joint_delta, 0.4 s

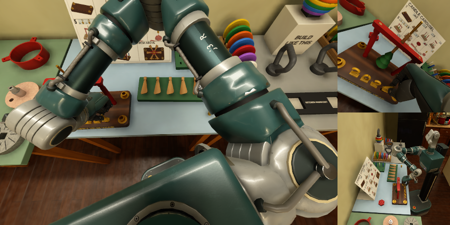R joints 103 -3 -104 117 73 -102 142, 373 116 903, -1 -3 -100, 91 -40 0, 0, tips 15 35 125, 17 52 126, 6 44 71, -10 41 63, -22 39 57. Torso joints 628. Base. Camera 108 -25 1327, 38 -17 -91, -40 -92 0

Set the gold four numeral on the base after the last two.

R482498506500480480521500t500505500i500500499m500500500r500500500l500500500 T499 B500500500
